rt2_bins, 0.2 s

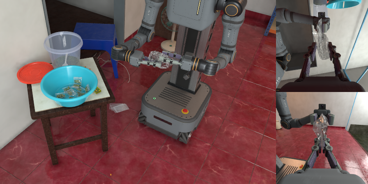R 392 -18 729, -15 99 0, 99 15 0, 2. L 388 7 783, 15 -99 -1, 99 15 0, 36. Camera 1461 429 1538, -67 -34 -66, -50 86 6

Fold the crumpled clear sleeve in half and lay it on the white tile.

0 128 128 128 128 128 128 250 126 143 128 128 129 128 167
